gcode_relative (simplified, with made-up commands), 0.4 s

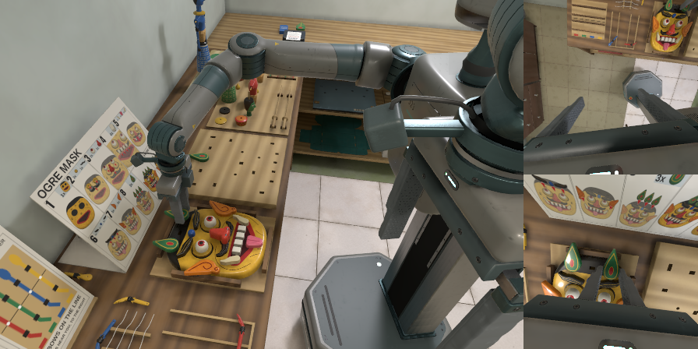R 702 -57 44, 0 0 -100, -26 -97 0, 38. L 376 435 468, 0 0 -100, 0 -100 0, 128. Base. Camera 564 604 795, -9 -73 -68, -99 11 2

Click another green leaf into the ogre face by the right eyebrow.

T1 G91 G1 X0.1 Y-0.3 Z-6.7 A0.0 B0.0 C0.0 S28.5
